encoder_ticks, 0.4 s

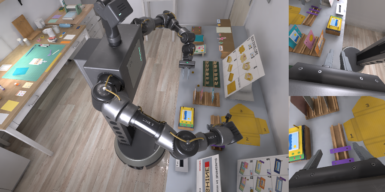R joints 70 20 -86 58 -58 15 -146, 616 -94 73, -2 57 -82, 100 3 -1, 98. L joints 46 67 -69 117 -45 14 -138, 391 240 134, 2 -77 -64, -100 -2 0, 22. Torso joints 808. Base. Camera 397 -610 1018, -24 57 -79, 96 24 -12
2846,2275,1073,2705,1383,2222,391,98,2572,2813,1266,3375,1540,2212,478,22,808,0,0,2048

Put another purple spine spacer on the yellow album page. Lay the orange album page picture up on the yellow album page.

2848,2249,1047,2638,1391,2245,361,98,2572,2813,1266,3373,1540,2214,477,22,808,0,0,2048
